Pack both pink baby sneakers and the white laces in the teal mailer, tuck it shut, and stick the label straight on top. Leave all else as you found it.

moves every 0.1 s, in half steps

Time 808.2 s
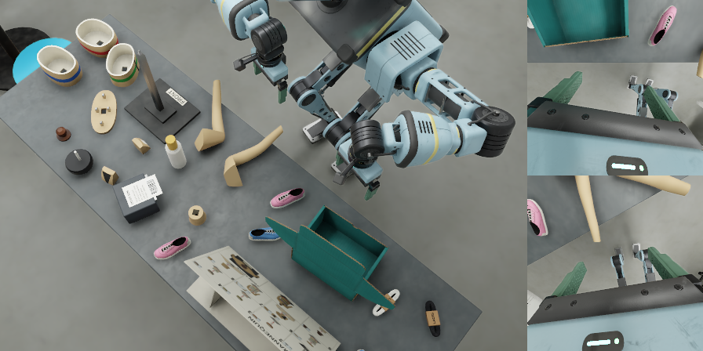C565 R497812464501600501444500583110e458768530 L552811391500600500444500583110e626771403

hold
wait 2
L504502498502498501500
L507504498
L508506496502496501500e509508502
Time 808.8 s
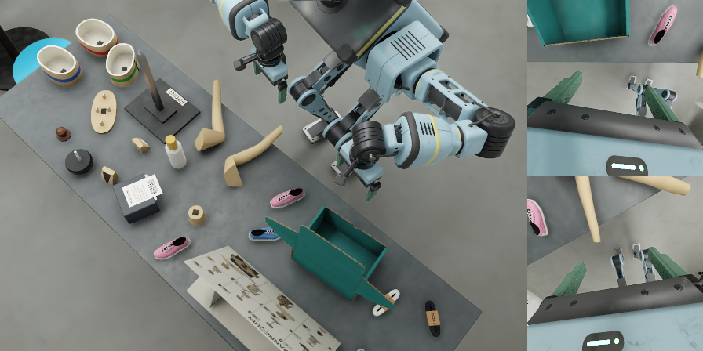C565 R497812464501600501444500583110e458768530 L552812391500600500444499583110e627772403

L508506496503496502500e510506503
L510508498505496504500e514514501
L511510499505494504500e517520501
L511514496505494504500e514520501
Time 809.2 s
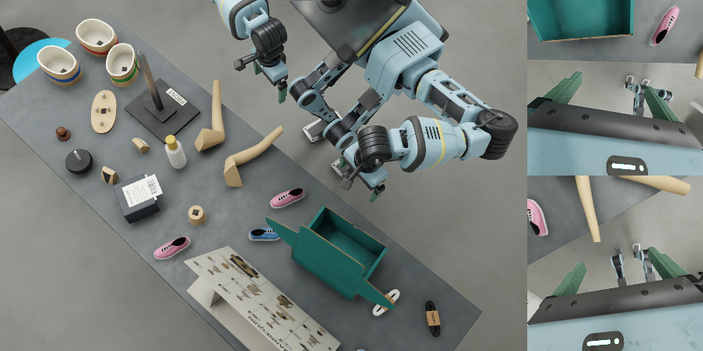C565 R497812464501600501444500583110e458768530 L554814391497600503441496580110e630775403

L510516498506494505500e516526500
L508516499506496505500e516528500
L507518501508496506500e514532498
L503520502508496506500e514534498
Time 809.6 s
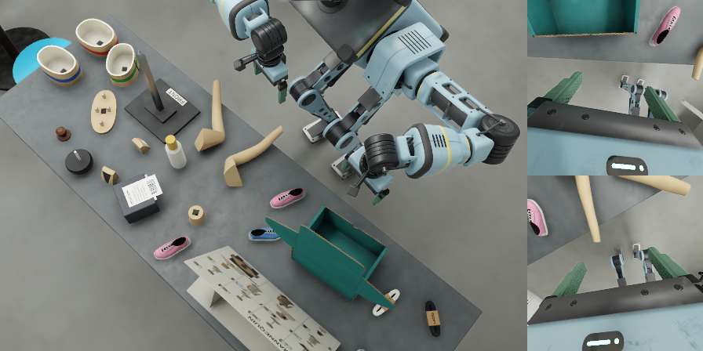C565 R497812464501600501444500583110e458768530 L556817390492599508438489578110e633781403

L499522504508498506500e508536496
L495524509509498507500e504538495
L491524511509500507500e502540494
L487524513509502507500e496538492
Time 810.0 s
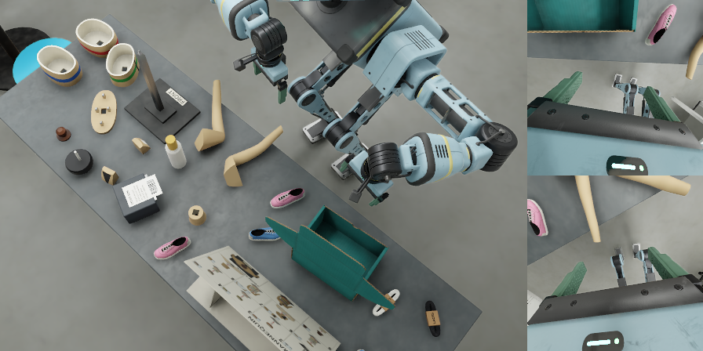C565 R497812464501600501444500583110e458768530 L555822392487598515438480576110e634790402

L480524515511502506500e493540489
L475522518509504505500e483540486
L470520522508506506500e478540485
Re502500501 L466518524508508506500e476536486
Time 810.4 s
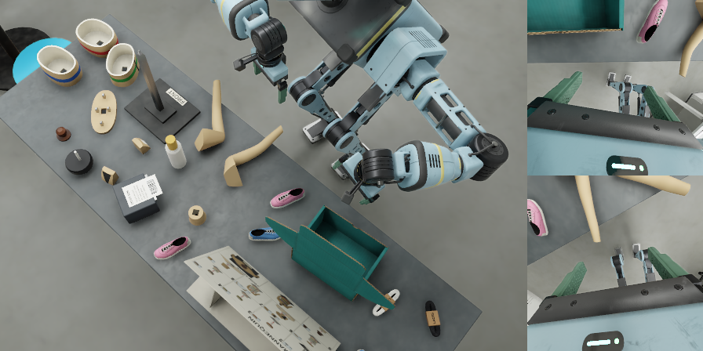C565 R497812464501600501444500583110e458768530 L550827396483596522442472576110e631798399

L463516527506510505500e470530483
L458512530505514504500e462524480
L457510532503514502500e461520482
L459504532503514502500e460514483
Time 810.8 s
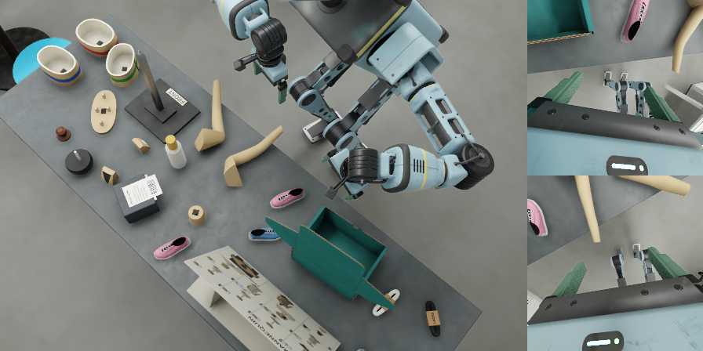C565 R497812464501600501444500583110e458768530 L541830402482595527450468580110e623804395

L458502533502514501500e457508483
L458500533497514500500e454502484
L461498533496516499500e456496485
L463496530496516499500e454490487
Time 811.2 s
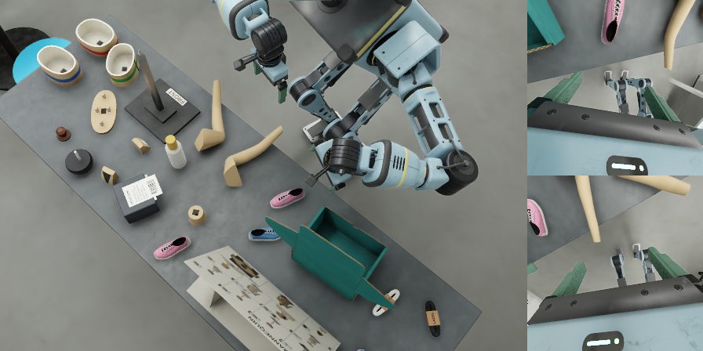C565 R497812464501600501444500583110e458768530 L532830410486595528460469586110e613805392

L466494529493514499500e453488488
L469492529491514498500e459482490
L473490527490514497500e458476492
L477492522490512497500e461474494
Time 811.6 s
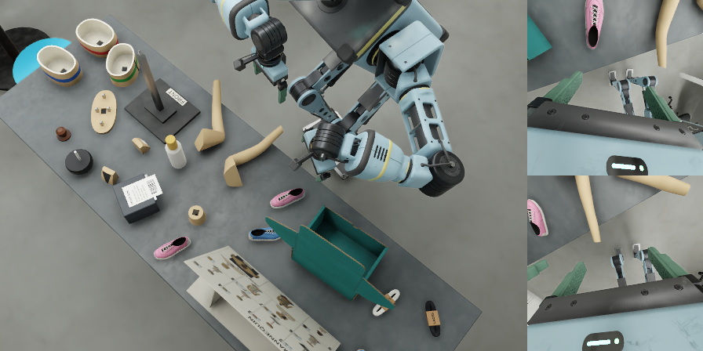C565 R497811464500600501444500583110e458768530 L525828416490597523469475592110e603801390

L479492519488510496500e465472495
L482490516488510496500e466468498
L485490516488508496500e473470499
L487492513488508496500e474468500
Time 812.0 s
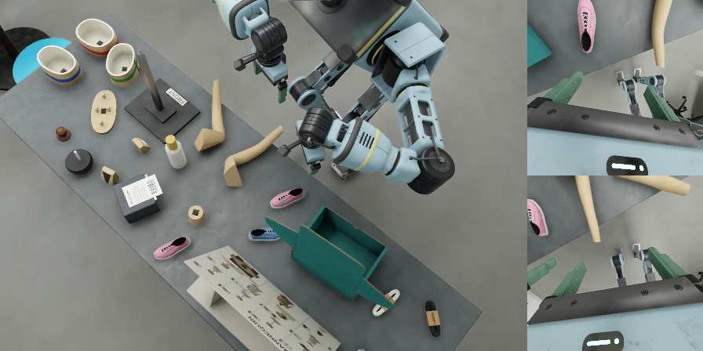C565 R497811464500600501444500583110e459768530 L522826420495599514475485596110e595794389

L491492508488506496500e476468501
L491492505490504497500e482472503
L493492505491504498500e486474504
L496496505491504498500e486478504
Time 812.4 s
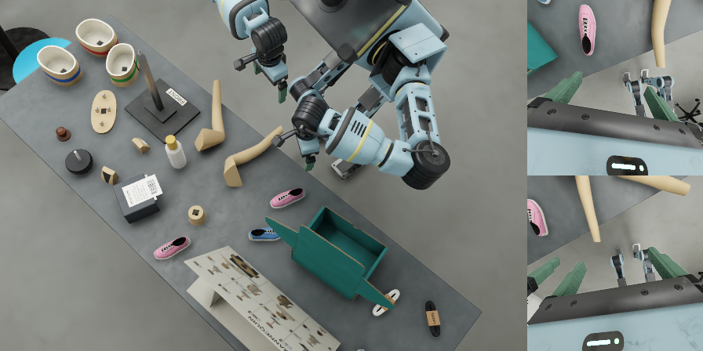C565 R497811464500600501444500583110e459768530 L520825421498600506479494598110e591787390

L496494502493504497500
L496494502494502498500e489482504
L499496502496502499500e493480505
L500498500496502499500
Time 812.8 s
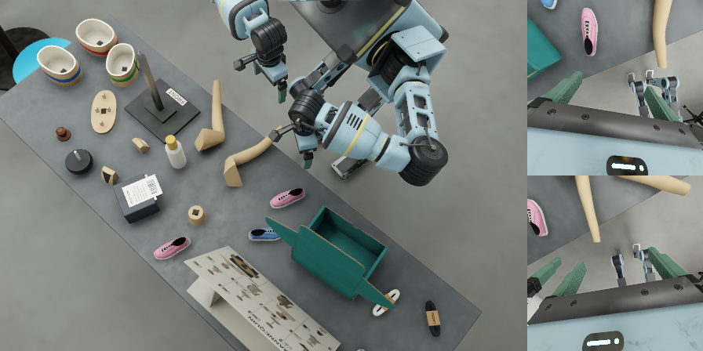C565 R497812464501600501444500583110e458768530 L519824422500600501481499598110e589784390

hold
L500500500
hold
hold
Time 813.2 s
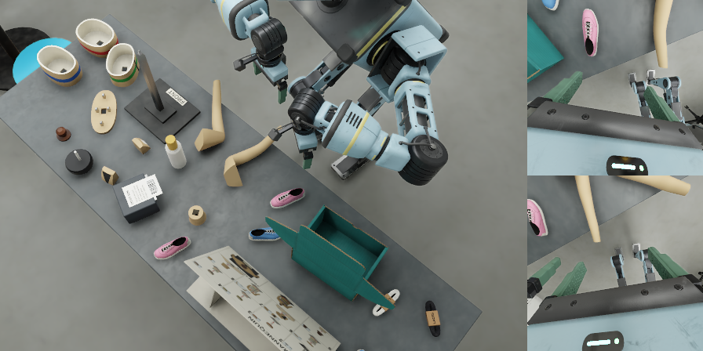C565 R497812464501600501444500583110e458768530 L519823422500600500481500598110e589783391

R481504511499506504460 L486500492500500500460
R460508524498510509460 L469500478500500500460
R434512537497516513460 L448502466500498500460
R418514547498522516473 L435502456500498500462
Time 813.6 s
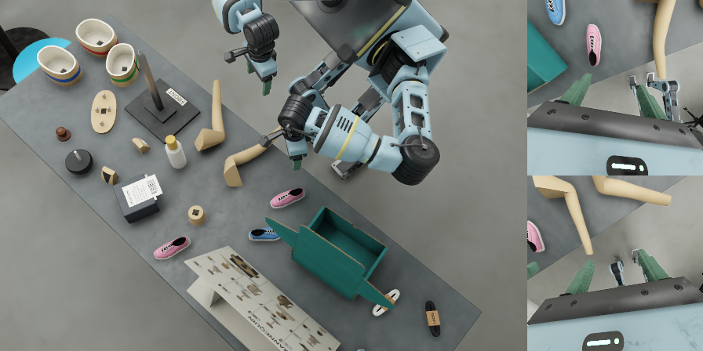C565 R487814471493600499452497588070e454768537 L511823416500600500480500598074e584783391

R412516552496524517500 L435502456e451496507
R409518553495524519500 L443500459e458494507
R409518553495524522500 L458498469e469496506
R409516553494524521500 L474500482e478496505
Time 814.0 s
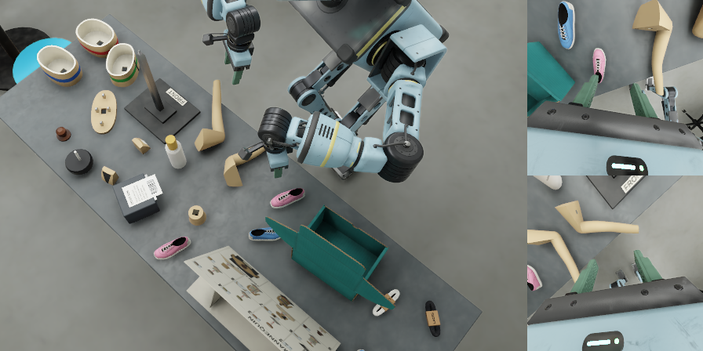C565 R467818482478597498470495595065e447768552 L500823408500600501480499598058e575783392

R411516554492524519500 L486502492
R411514554492524519500e482504570
R417514549493522518500e487502564
R428512542493518515500
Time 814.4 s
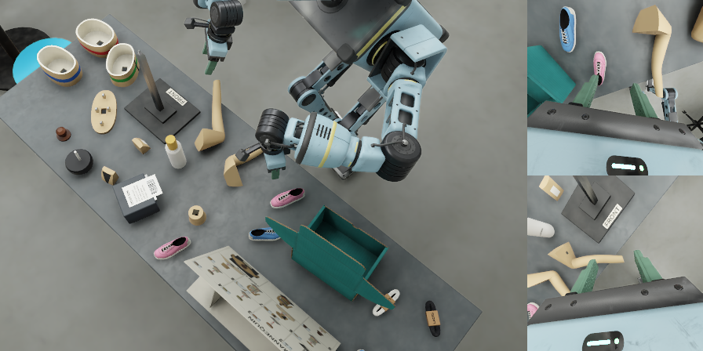C565 R447821493464593497487498599065e443769567 L498823408500600500480500598058e573782393

R447510532494514511500
R465506521497510507500
R483504509
R495502503
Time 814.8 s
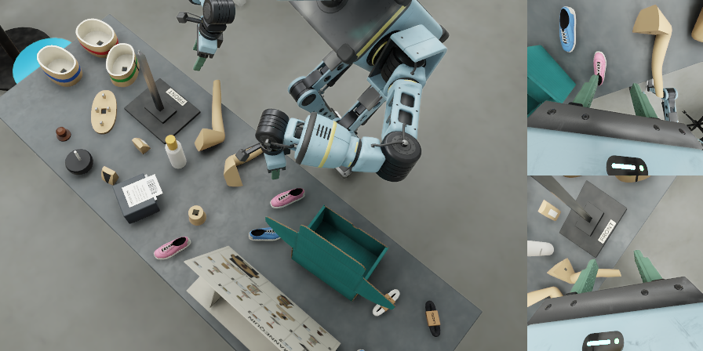C565 R441822497460592497493500600065e442771573 L498824408500600500480500598058e573782393

hold
hold
hold
B501502503
B502507508
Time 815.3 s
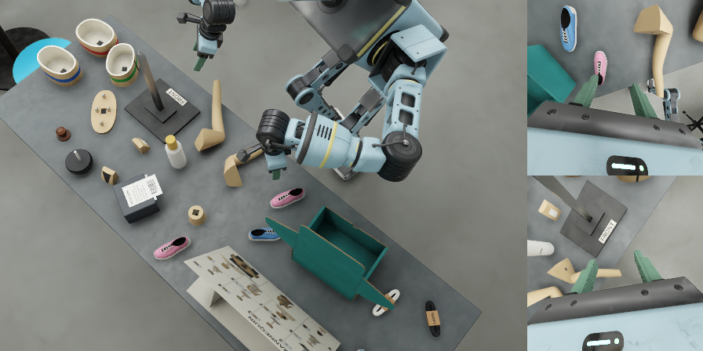C565 R441822496460592497493500600065e442771573 L499823407500600500480500598058e574782392

B503512513
B505516518
B506520524
B507524528
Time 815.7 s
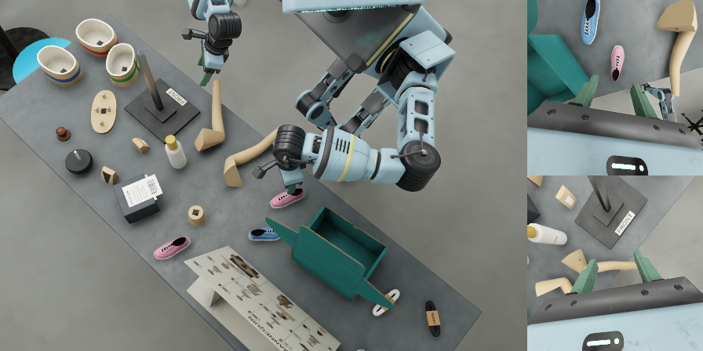C565 R446822480460592494486500599065e442771559 L510823395500600500474500596058e584782386

B508527532
B508530535
B509533538
B510535541
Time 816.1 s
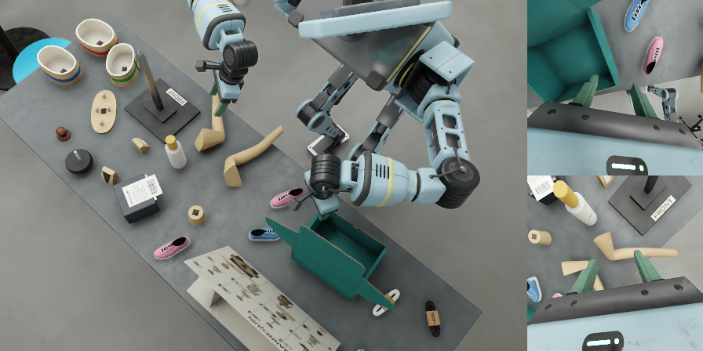C565 R459822453461592490475500597065e445771531 L531823375500600500463500593058e605782375

L501500498 B510536543
B510537543
R502498501499500502500 B510537543
B510537542
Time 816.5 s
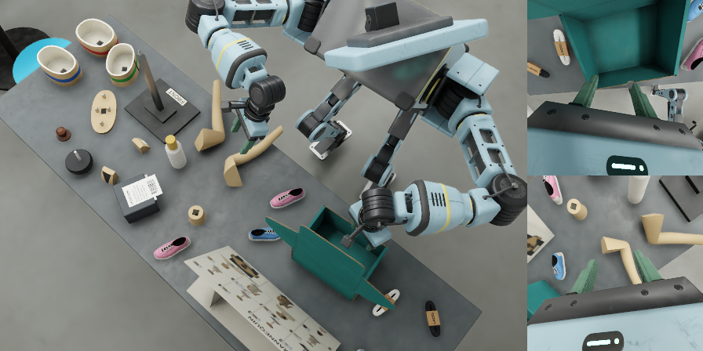C565 R477822422462591485463500593065e453771498 L560824354500600500451500587058e632782364

R500500500 B510536541
B509534540
B508531537
B508528534
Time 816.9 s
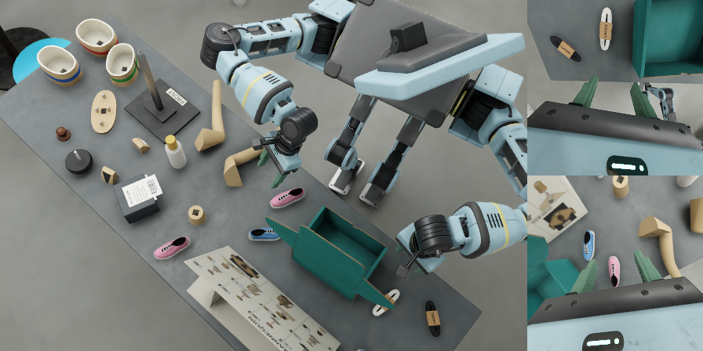C565 R497822396464591480452500588065e465771469 L587824339500600500441500581058e659782358

B507526530
B506522526
B506518521
B505514516
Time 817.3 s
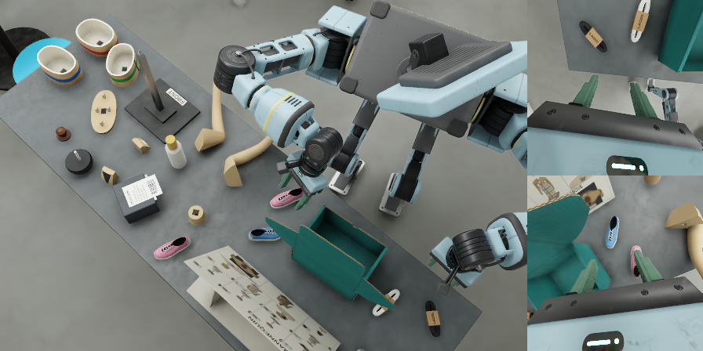C565 R511822382466591478445500584065e474771450 L605823332500600500435500576058e677782355

B503509511
B501504506
hold
hold
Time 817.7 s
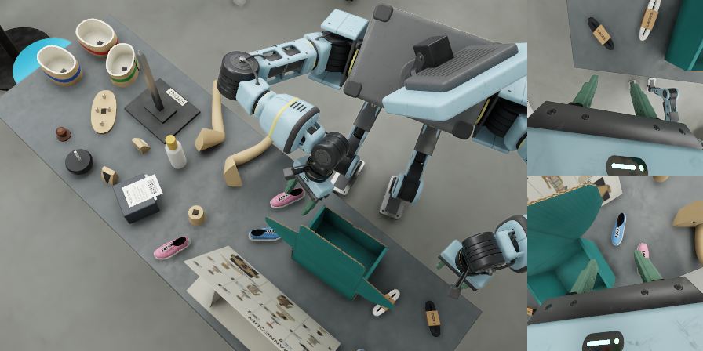C565 R514822379466591477444500583065e477771445 L609823331500600500434500575058e681782355

hold
hold
hold
hold
R479508507 L483512496
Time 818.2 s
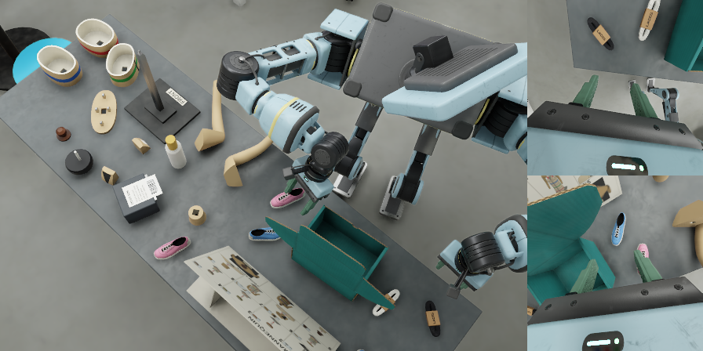C565 R514822379466591477444500583065e477771445 L608824330500600500434500575058e681782355

R455518515 L462526490
R428530519 L440542485500502500500
R410536520500502500500 L424554480500504500500
R399538514 L417560479
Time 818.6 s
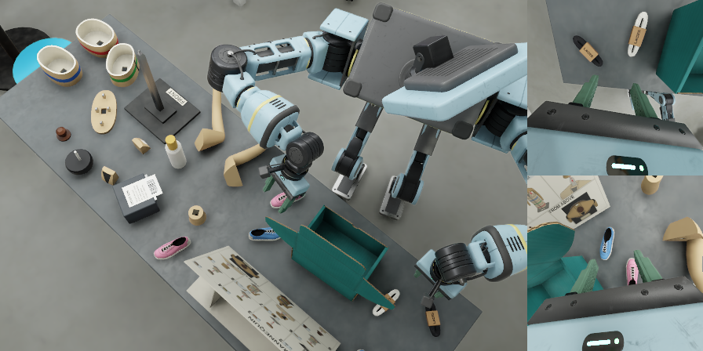C565 R497829383466591477445500583065e469777455 L594834327500600501435499576058e670785351

R397534504e471528556 L417560479498502499500
R397532492e480522541 L425560481
R397528482500502500500 L440558485499502502500
R399528473 L465548490499502502500
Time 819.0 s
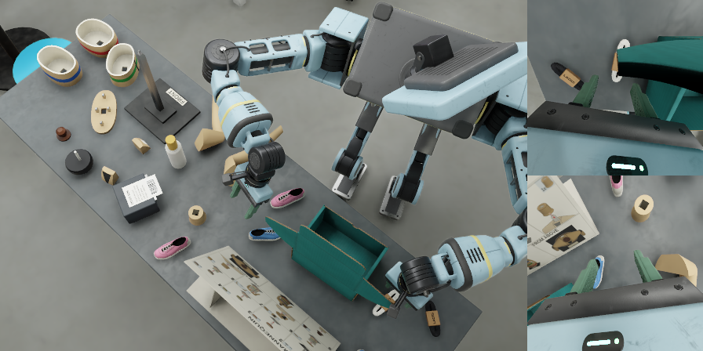C565 R474836381466592478445500584065e464783465 L579846323500600501436500577058e653791350

R398526467 L485536496
R400522461 L497518498
R403520458499502502500
R405518455
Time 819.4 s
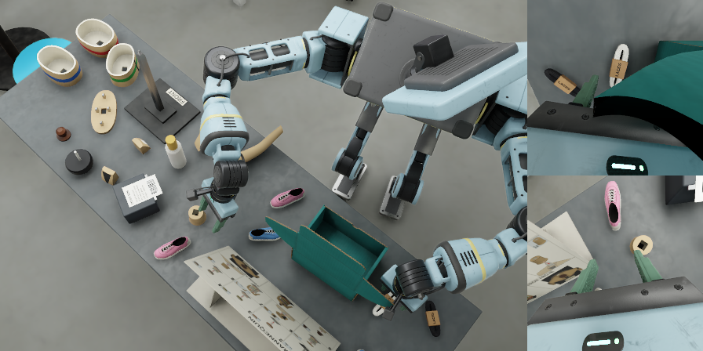C565 R451841372466591478446500584065e464788462 L578850323500600500436500577058e651794349

R405520455
R413522456500500500500
R424526460
R450528470
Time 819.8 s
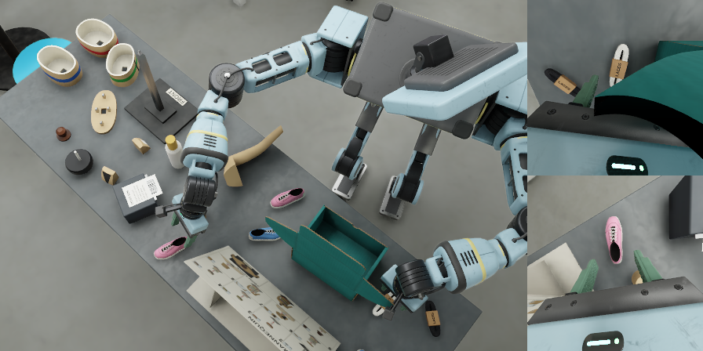C565 R433847364466592479446500584065e467792452 L578850323500600500436500577058e651794349

R474526482
R490514490499500502500
hold
hold
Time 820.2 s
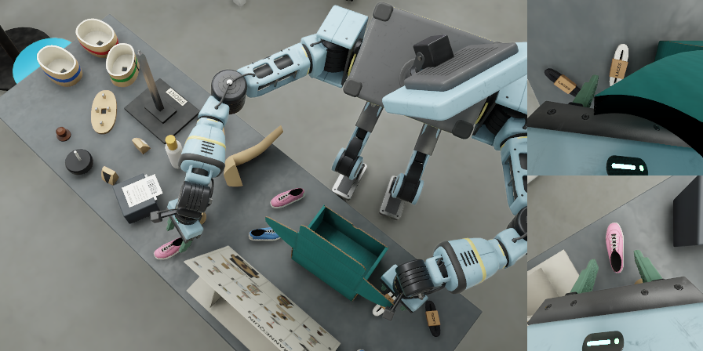C565 R431850362466591478446500584065e469794449 L578850323500600500436500577058e651794349

hold
R487514494500510500500 L499518502
R474530487500518500500 L500538503e497512498
R473544483500514500500 L502552501e497516498
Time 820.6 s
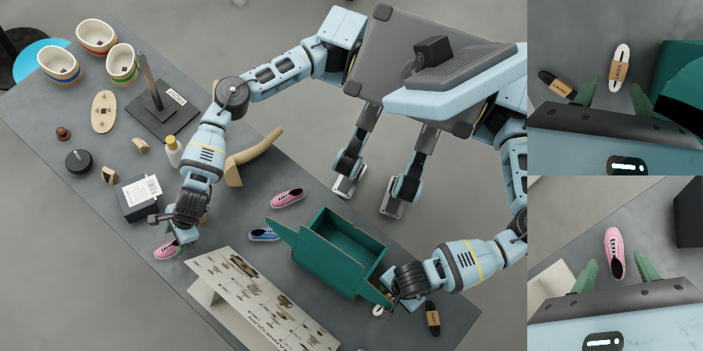C565 R427854360464592481453500588065e471797445 L578856323500600500436500577058e651795349

R474546487500508500500 L502552501
R479540491 L500544503
R487534494 L500534500498500499500
R493518497499500502500 L500516500
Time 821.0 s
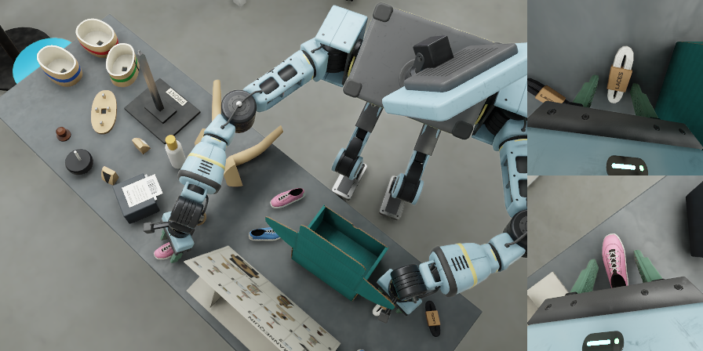C565 R424862358464592482456500590065e475802438 L578863324500600500436500577058e651799349

R497506500 L500508500
hold
R500500497500500500460 L500508500500500500467
R500500497500500500460
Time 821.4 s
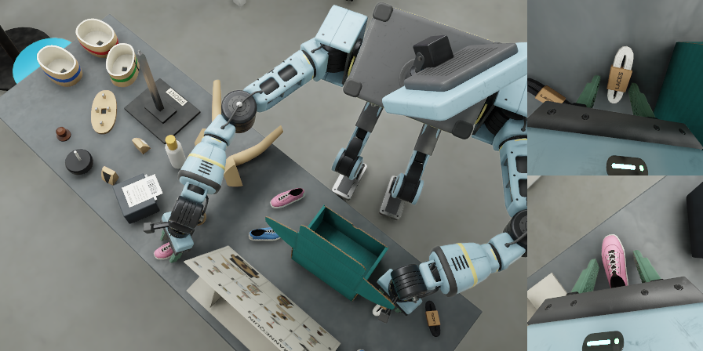C565 R423862358464591482456500590055e475803438 L578863323500600500436500577045e651800349

R500502500500500500461
hold
hold
hold
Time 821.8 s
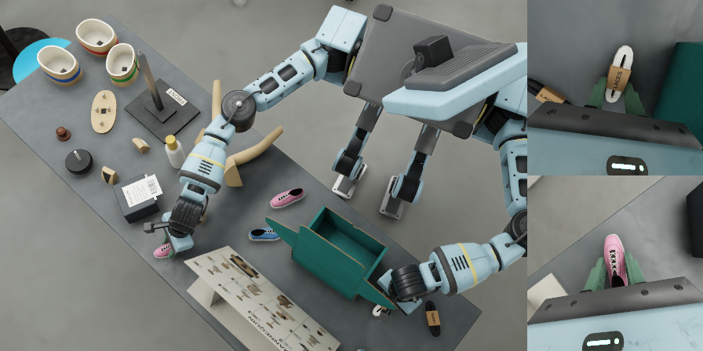C565 R423863358463591482456500590033e475803438 L578863323500600500436500577031e651800349

hold
L499508502500500500490
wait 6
R500502497
hold
hold
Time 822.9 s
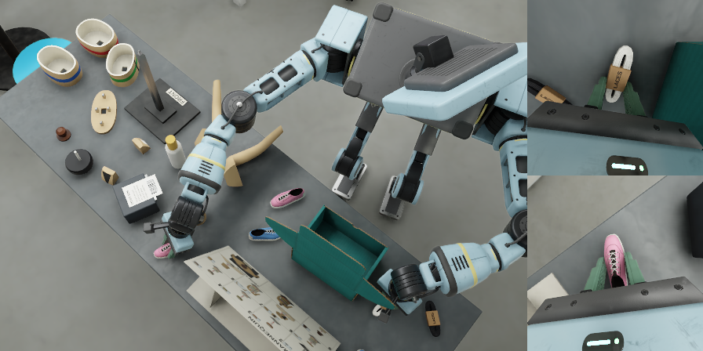C565 R423863358463591482456500590033e475803438 L578863323500600500436500577031e651800349

hold
R507482503 L500486500
R518458509 L502460501
R537434517e473452543 L503424502502498501500
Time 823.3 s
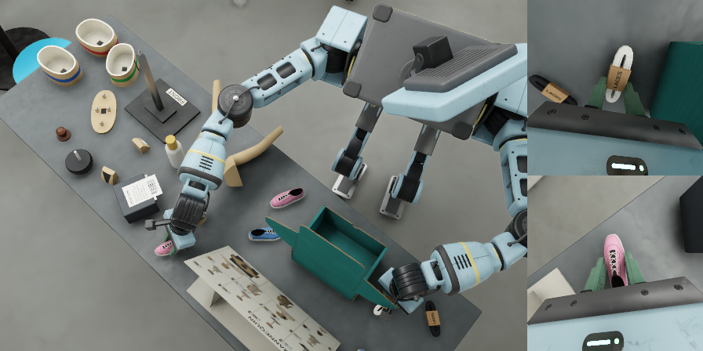C565 R426857359463591482456500590033e473800441 L578858324500600500436500577031e651798349

R559428522500498500500e473444550 L509404507503496502500
R580446528503496500500 L526406516507488508500
R595470532503496500500 L542416524511480512500e563464504
R602482533502494501500 L550426527514478511500e571472508
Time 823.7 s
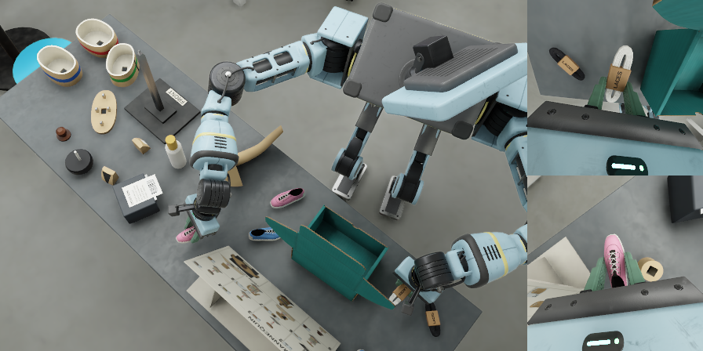C565 R444846366463591481453499588033e468790452 L585838327493600505428492569031e660789350

R602484536503494502500 L546432526514480511500e562480509
R600482542504494501500 L535448520511484509500e549486509
R596480546504494501500 L523468513508490506500
R591474552504492501500 L511484506
